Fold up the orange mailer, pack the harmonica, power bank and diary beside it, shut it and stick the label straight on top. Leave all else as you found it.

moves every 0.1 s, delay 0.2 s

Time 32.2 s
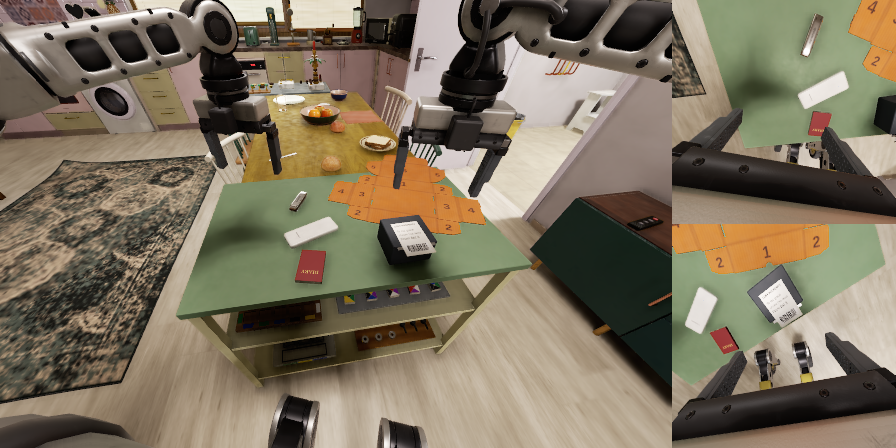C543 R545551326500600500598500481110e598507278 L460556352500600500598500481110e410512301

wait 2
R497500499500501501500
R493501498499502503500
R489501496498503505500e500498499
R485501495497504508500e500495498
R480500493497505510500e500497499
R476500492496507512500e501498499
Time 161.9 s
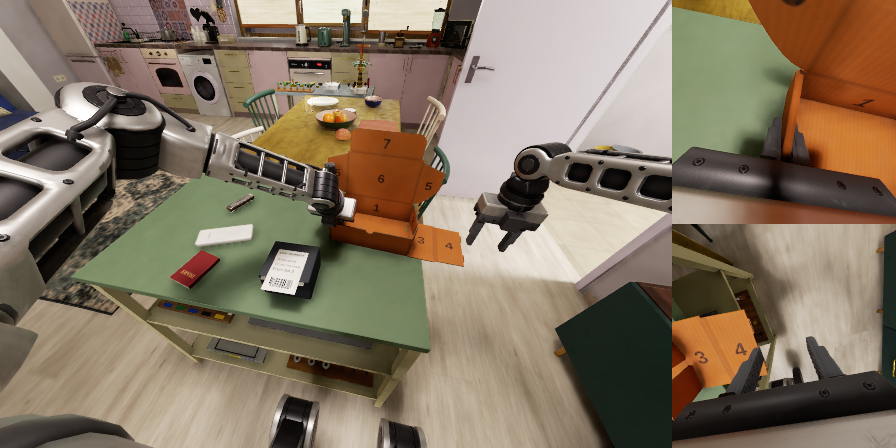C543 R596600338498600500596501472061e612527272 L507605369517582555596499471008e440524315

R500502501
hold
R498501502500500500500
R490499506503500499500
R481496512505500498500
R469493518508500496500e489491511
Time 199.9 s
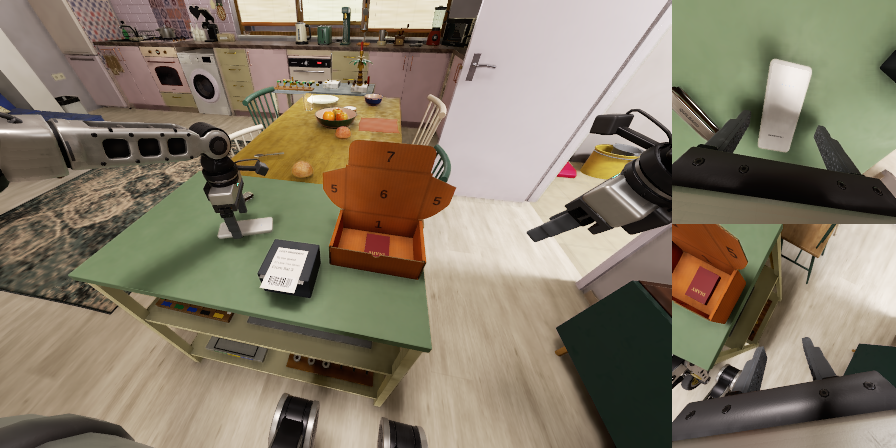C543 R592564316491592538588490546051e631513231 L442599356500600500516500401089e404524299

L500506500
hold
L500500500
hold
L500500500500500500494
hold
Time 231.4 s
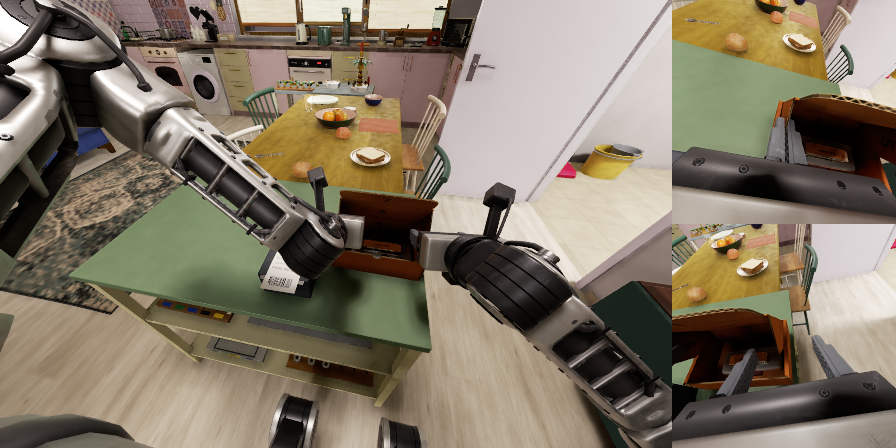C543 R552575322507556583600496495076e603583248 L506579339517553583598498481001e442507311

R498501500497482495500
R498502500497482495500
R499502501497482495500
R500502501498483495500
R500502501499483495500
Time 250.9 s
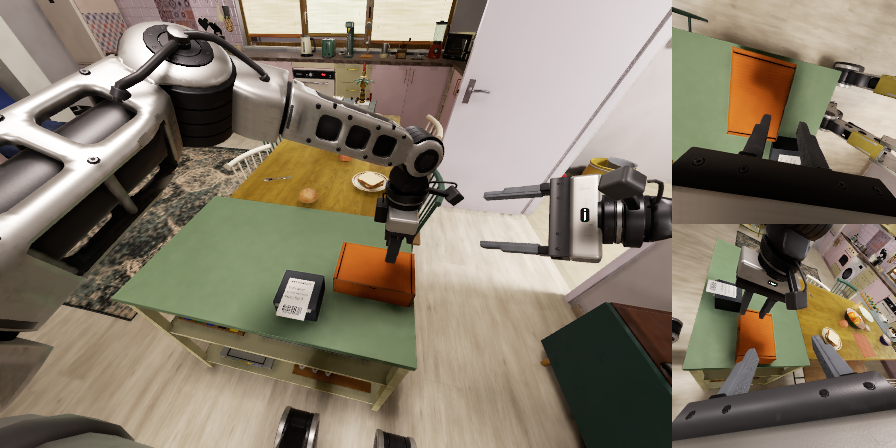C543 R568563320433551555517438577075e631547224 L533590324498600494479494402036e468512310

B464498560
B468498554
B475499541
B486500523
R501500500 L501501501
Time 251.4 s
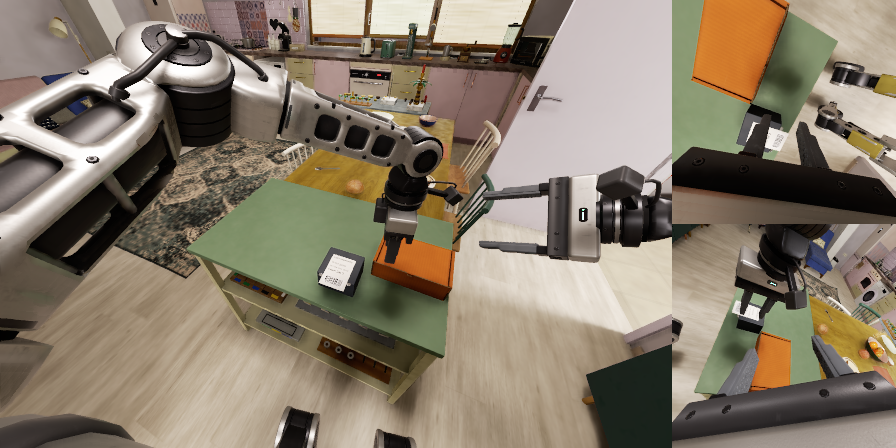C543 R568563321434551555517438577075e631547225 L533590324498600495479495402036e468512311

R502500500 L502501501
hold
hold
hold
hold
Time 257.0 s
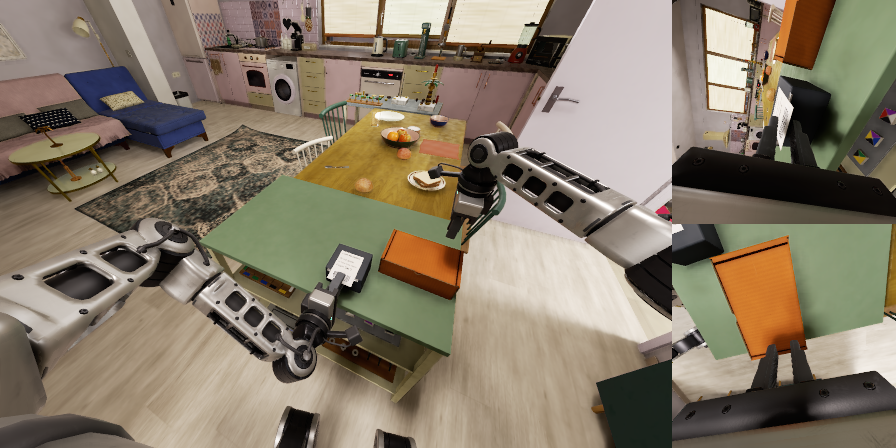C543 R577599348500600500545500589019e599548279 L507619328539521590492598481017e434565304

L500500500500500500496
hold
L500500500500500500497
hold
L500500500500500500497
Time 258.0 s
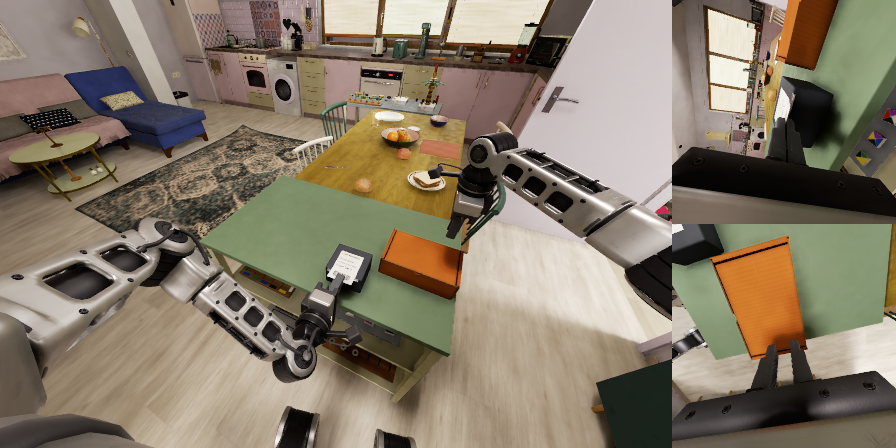C543 R577599348500600500545500589019e599548279 L508619329539520590492598482000e434565304

L497483493
L497478491
L497476488e488497497
L502479482502500498500e492508493
L510485477504501496500e504517491
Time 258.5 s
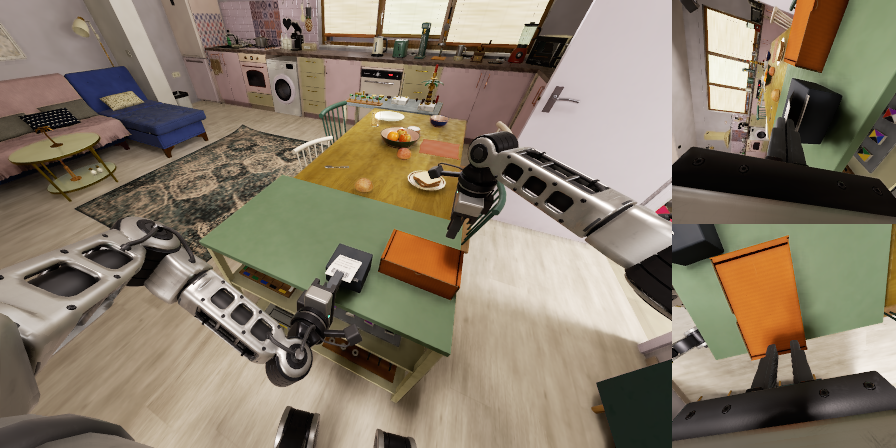C543 R577599348500600500545500589019e599548279 L506609324539521590492598481000e428564303

L523494470506502494500e517530486
L532500469508502493500e524538479
L536498480507502494500e525533481
L536492498505501496500e525516493
L533488519503501498500e522499506
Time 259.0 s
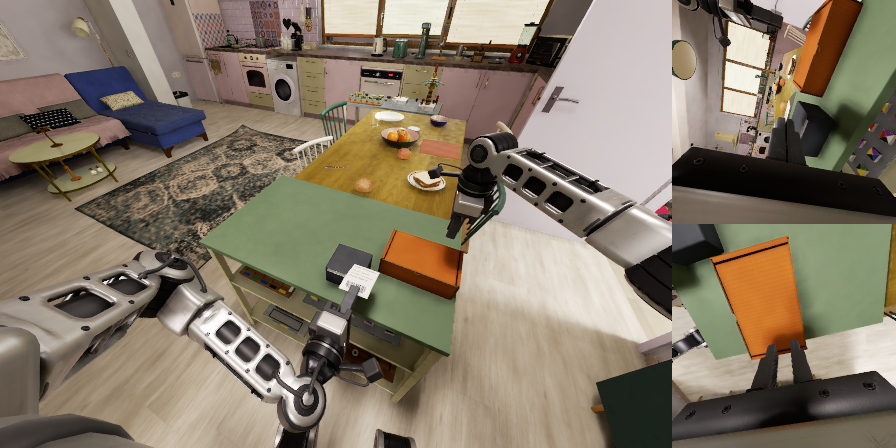C543 R577599348500600500545500589019e599548279 L517606312542509590500599490000e433575297

L530486533501502499500e517488513
L531488539500502501500e516486514
L534493538498501502500e521488512
L538498534496501503500e528490509
L541503529495501504500
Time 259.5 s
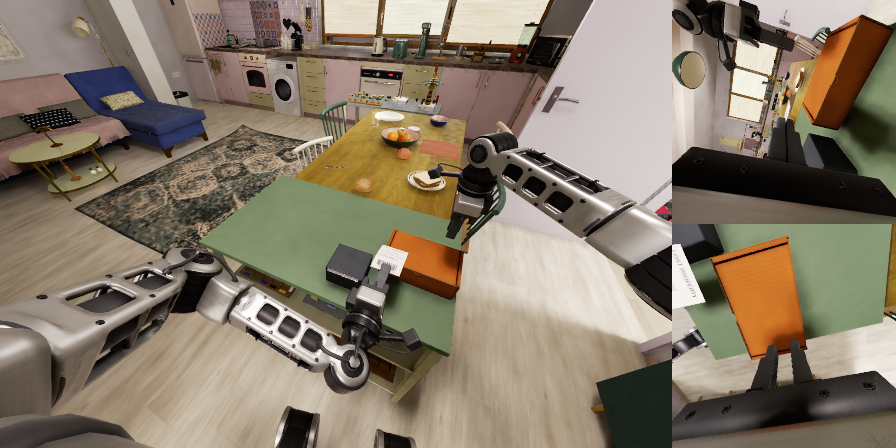C543 R577599348500600500545500589019e599548279 L536600327544506589501600493000e447574300

L544508523494501506500
L545512518493500507500
L537513511494500505500
L525512505496501503500
L512508502498501502500
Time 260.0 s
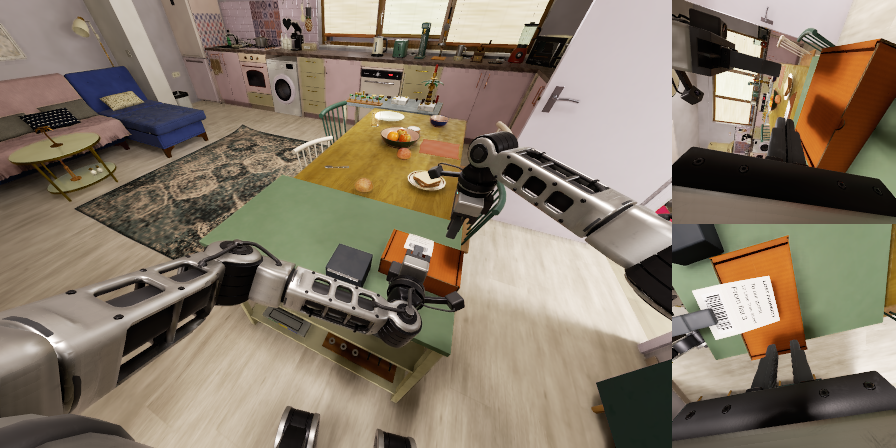C543 R577599348500600500545500589019e599548279 L557603338544517588493598484000e462572300

hold
L501501500
hold
hold
R498503501 L500503499
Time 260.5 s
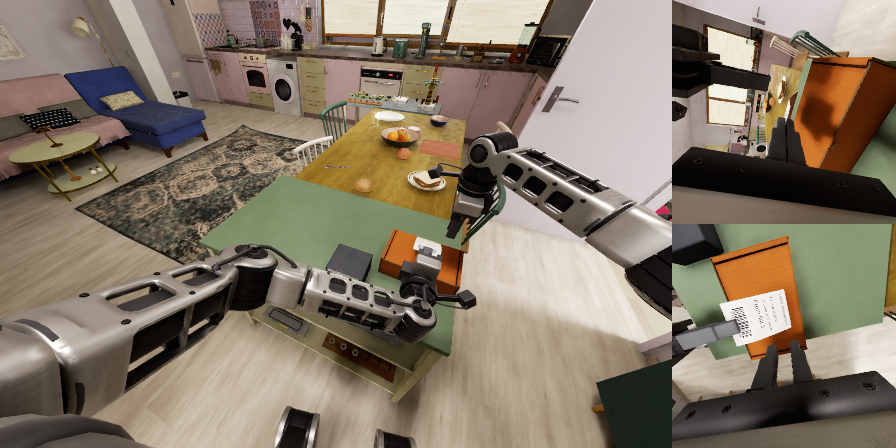C543 R577599348500600500545500589019e599548279 L561606339544521587491598481000e469573298

R494506503 L500507500e503499499
R490511506 L500511500
R487515508 L500514500
R486517508 L500517500
R486516509 L499516500
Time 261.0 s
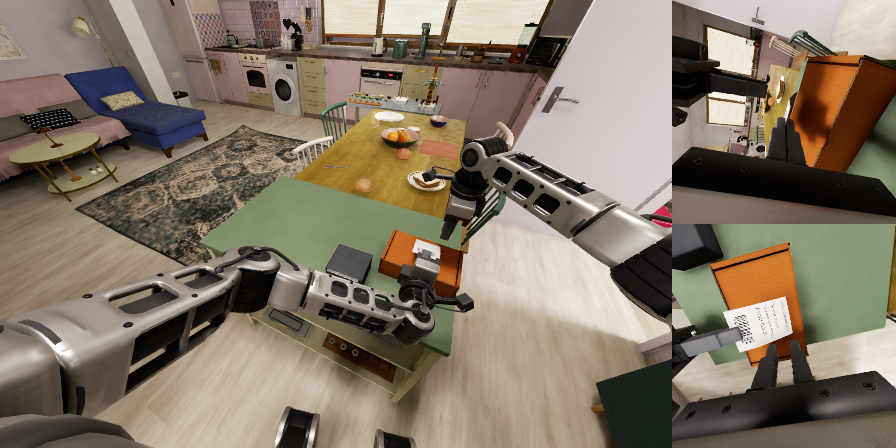C543 R574603350500600500545500589019e597549280 L562609339544520587491598482000e470573298

R489512507 L500512500
R493508505 L500509499
R497504502 L500505499
hold
hold
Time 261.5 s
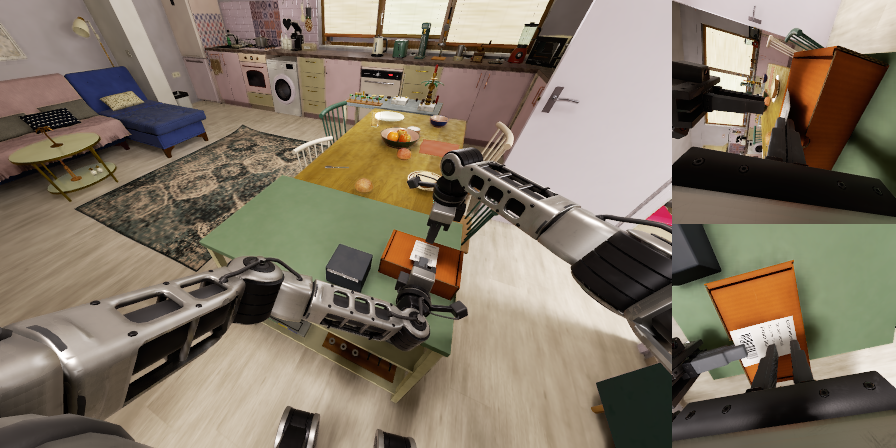C543 R569610353500600500545500589019e589551284 L561616339544521587491598481000e471576295

hold
R500504500
R500508500
R500514500
R500517500
R500516500
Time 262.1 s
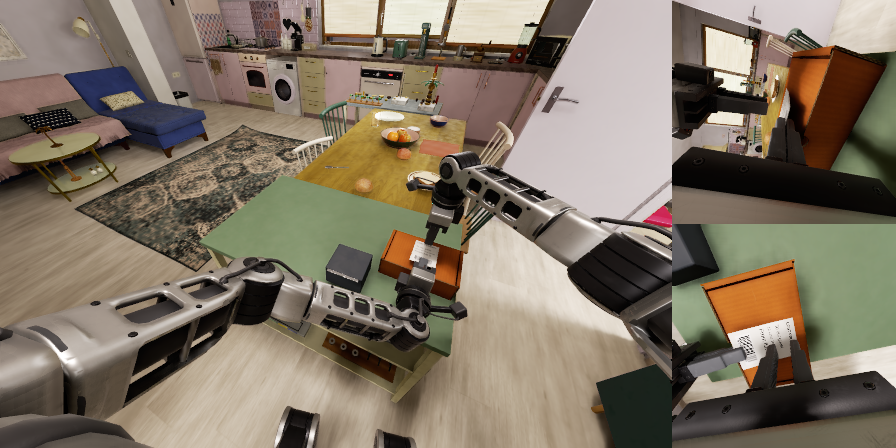C543 R569613353500600500545500589019e588553284 L561616339544521587491598481000e471576295

R500512500
R500510500
R500509500
R500506500
R500506500500500500497
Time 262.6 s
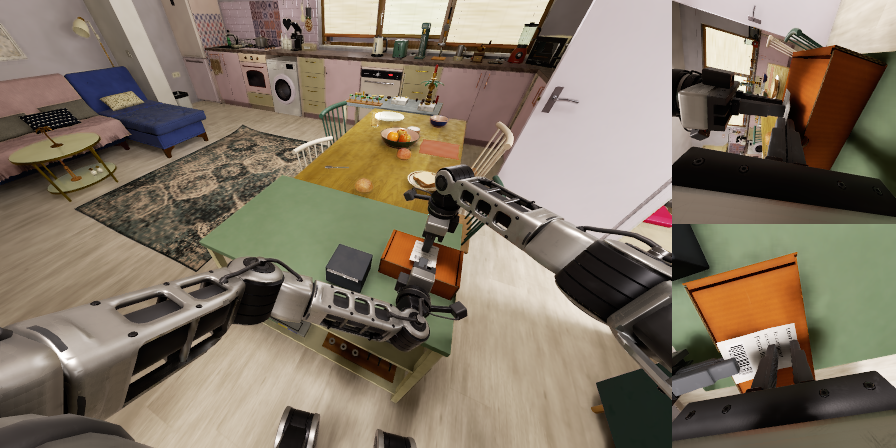C543 R568619353500600500545500589019e586555284 L561616339544521587491598481000e471576295

R500506500500500500497
hold
L500499500
hold
hold
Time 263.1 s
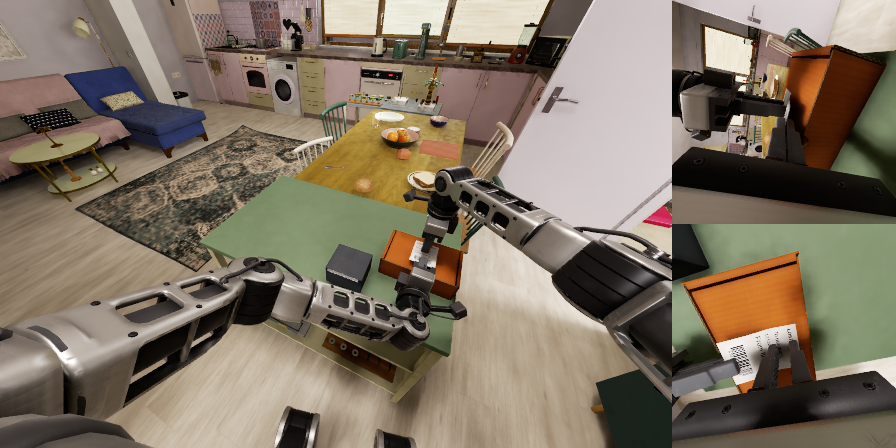C543 R568619353500600499545501589016e585555284 L561616339544521587491598481000e471576295

hold
hold
L500499500500500500513
L500498500
L500498500
L500498500
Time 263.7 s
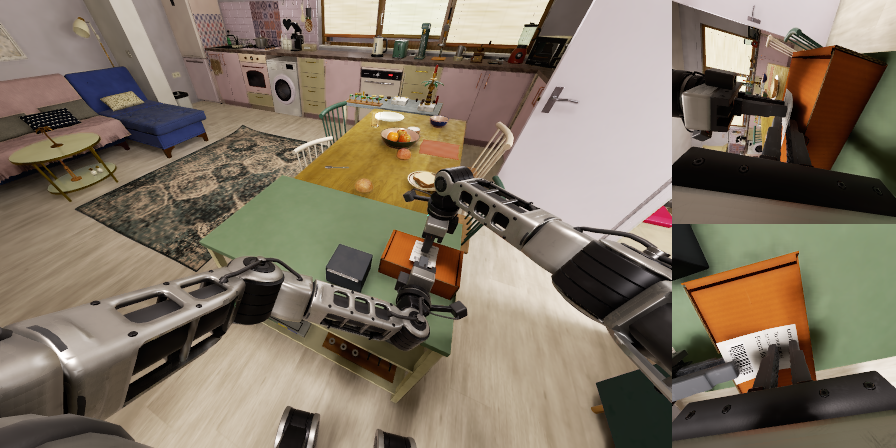C543 R568620353500600500545501589016e585555284 L562616339544521587491598481013e471576295

hold
hold
L499500499
L498500497
L496500492
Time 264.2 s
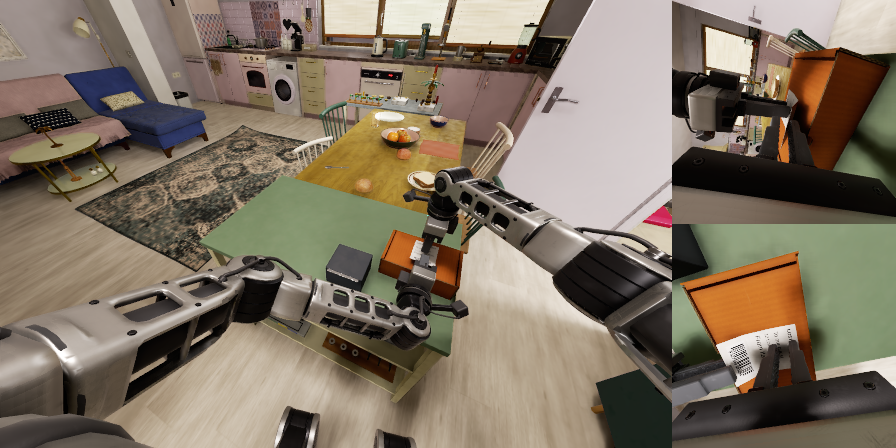C543 R568620353500600500545500589015e586556284 L561615339544521587491598481013e471576296

L494501488
L492500485
L491499485500501500500
L487496483500504500500e483498507
L482493481500506500500
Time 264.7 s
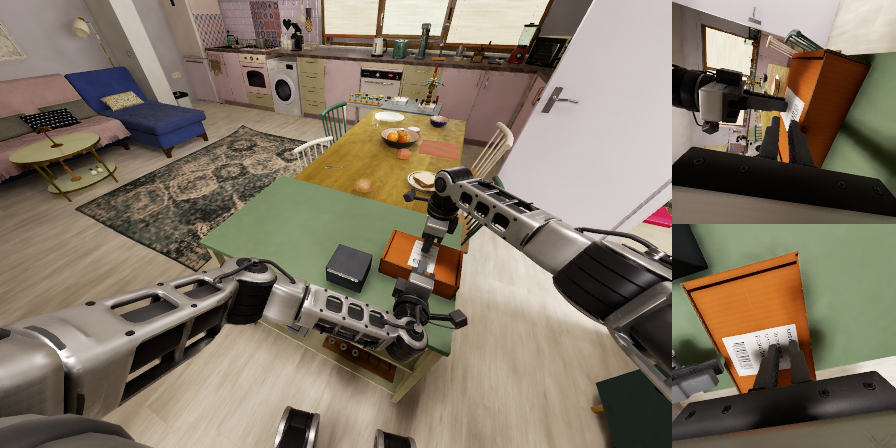C543 R568620353500600500545500589015e586556284 L558614333544521587491598481013e468577295

L483492484500507500500
L487493489500506500500
L493496495
L498499498
hold
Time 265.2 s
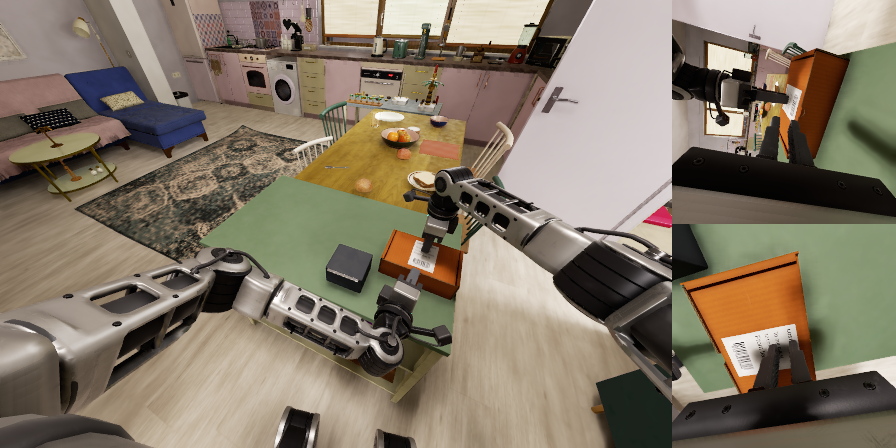C543 R568619353500600500545500589015e586556284 L551611325553521582489598482013e457575299

hold
hold
hold
L501501502
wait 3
R500499500 L494496503500503500500
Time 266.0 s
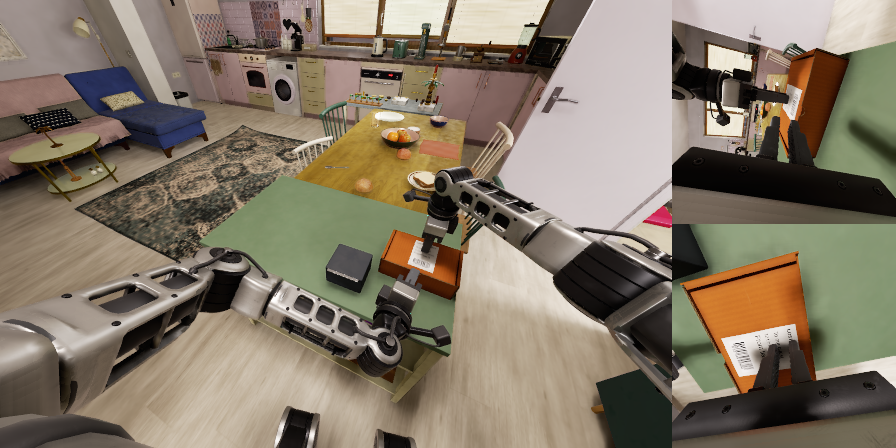C543 R568619353500600500545500589015e586556284 L551611325553521582489598483013e456575299

R500494499 L486491507500507500500
R498488495 L476484512500510500500
R494486489 L470479514500513500500e452467517
R490490479 L466476516500515500500
R487497473e522505486 L467477516500515500500
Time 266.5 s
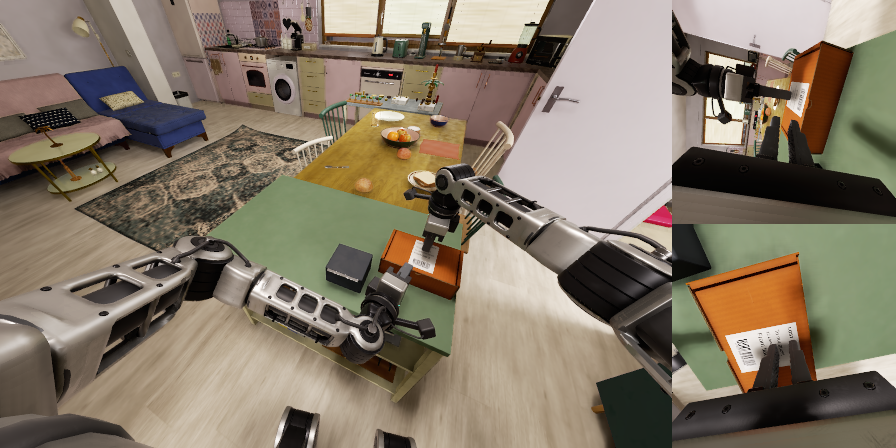C543 R568617352500600500545500589016e587555283 L545607328560521577487598483013e447570303

R489503477 L474481512500512500500
R493507486 L482488508500508500500
R497509494 L491494504500504500500
R499511498 L497498501500502500500
R500511500
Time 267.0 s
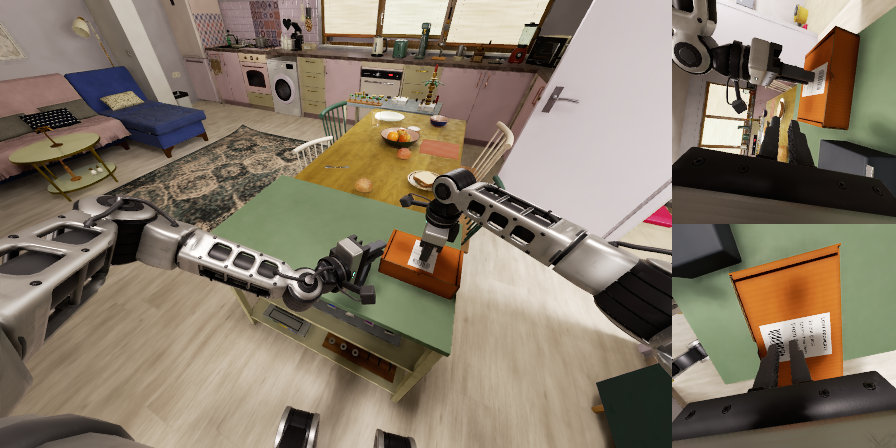C543 R563616342500600500545500589016e596557278 L530596335576521562484598487013e423554306

R500510500
R500506500
R500505500
hold
hold
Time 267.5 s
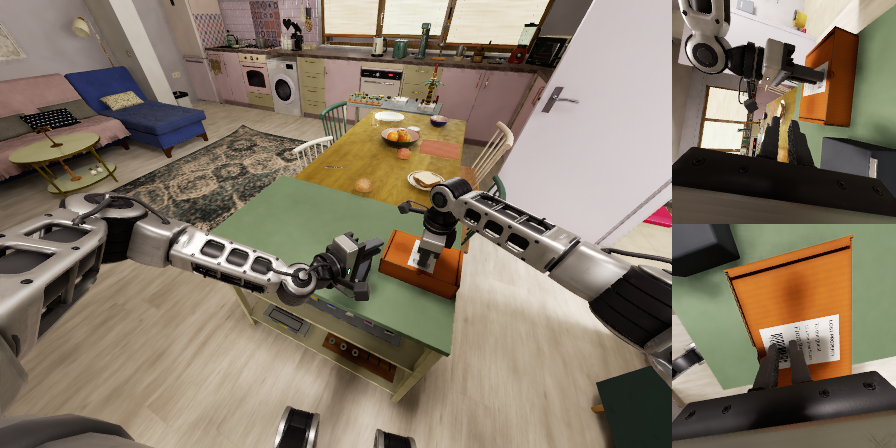C543 R563620342500600500545500589016e595559277 L529596335577521561484598487013e422553306

hold
R500499500500500500540 L500501501500500500540
R500491500500500500540 L500500501500500500540
R501480500500500500540 L500500500500500500540
R503472498 L500499500500500500518
R512469494 L500500500
R522470489
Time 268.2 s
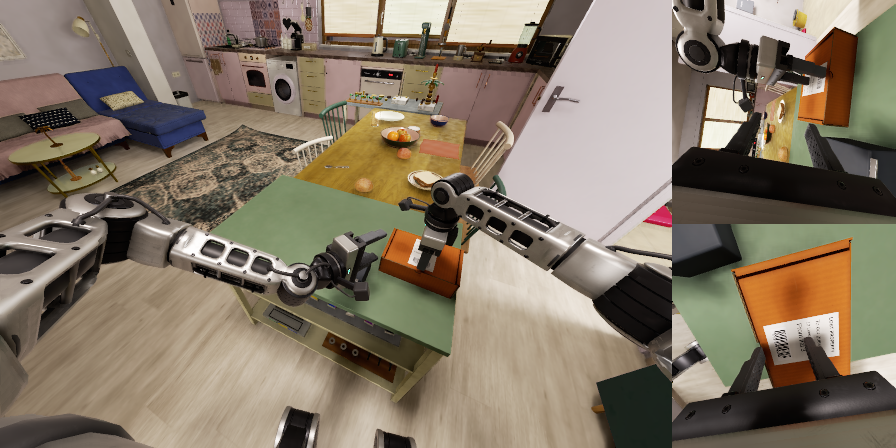C543 R563614341500600501545499589071e597557277 L529596335577521561484598487070e422553305

R531470485
R537471482
R540471481
R538472481
R530477485e520487482
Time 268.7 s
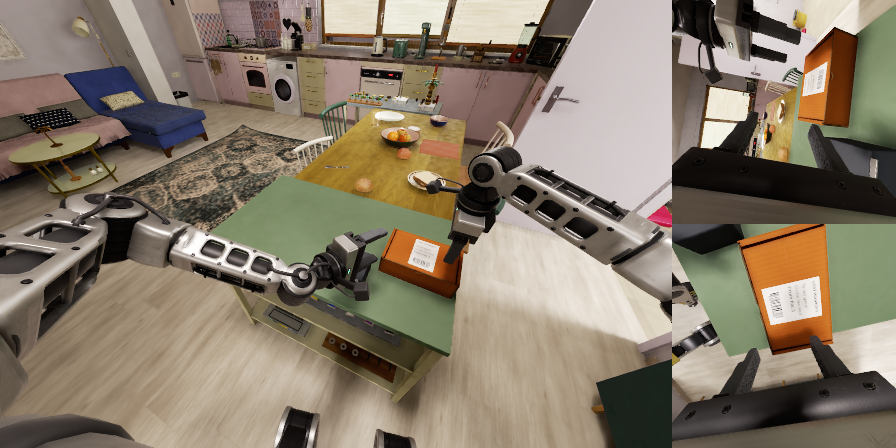C543 R575600335500600501545499589070e608552271 L529596335577521561484598487070e422553305

R522484489e514487488
R512492494e507493494
hold
hold
hold
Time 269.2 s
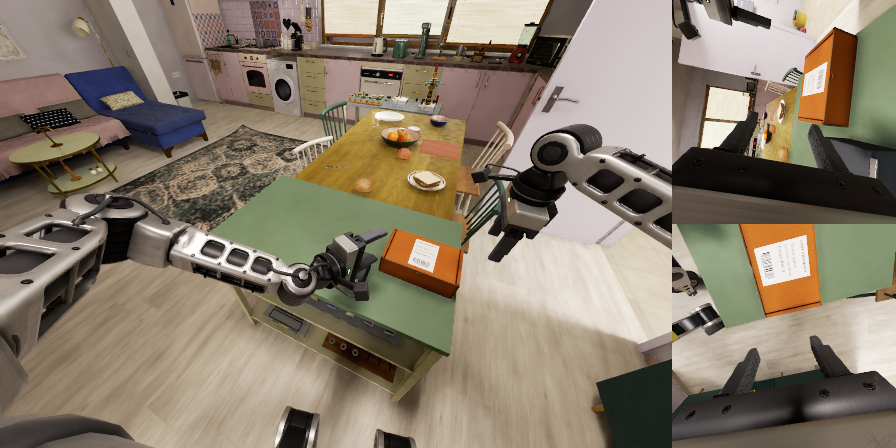C543 R590589328500600501545499589070e618546262 L529596335577521561484598487070e422553305

hold
hold
hold
L500499500
hold
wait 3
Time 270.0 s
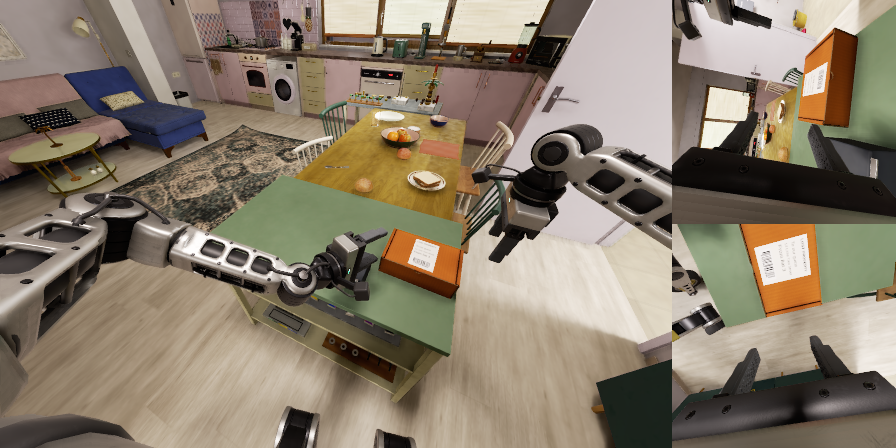C543 R589589328500600500545500589070e617546262 L529595335577521561484598487070e422553305

hold
hold
hold
hold
hold
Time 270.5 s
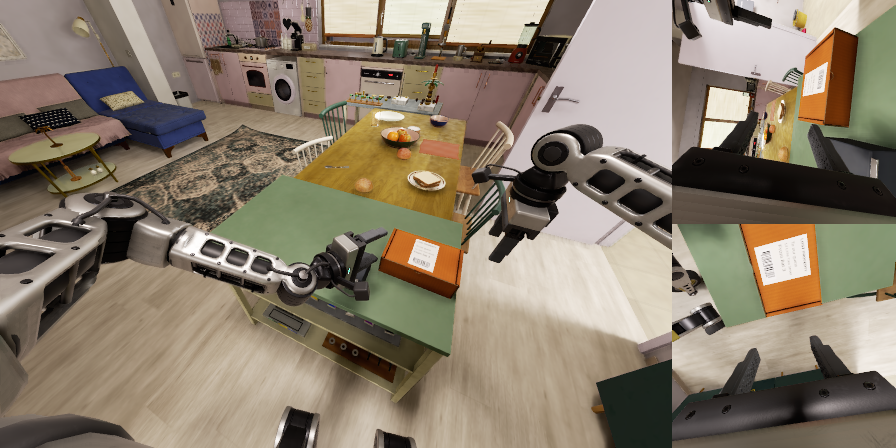C543 R589589328500600500545500589070e618546262 L529595335577521561484598487070e422553305

hold
hold
hold
hold
hold
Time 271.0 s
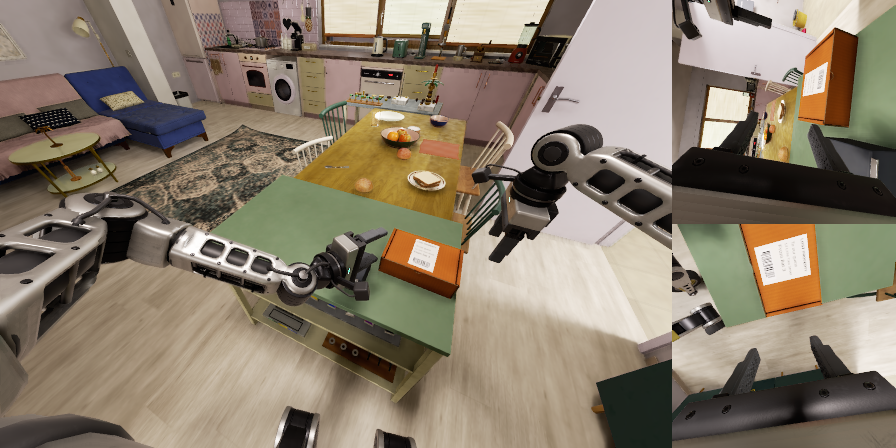C543 R589589328500600500545500589070e618546262 L529595335577521561484598487070e422553305

done
